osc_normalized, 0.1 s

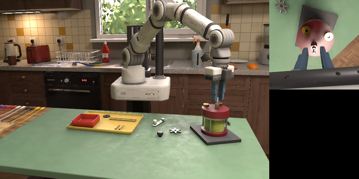R 580 424 165, 0 0 -100, -64 77 0, 27. Base. Camera 1568 271 438, -96 -17 -24, -17 99 -2

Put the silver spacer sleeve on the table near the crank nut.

[-0.001, 0.001, -0.043, 0.000, 0.000, 0.000, 0.51, 0.000, 0.000, 0.000]
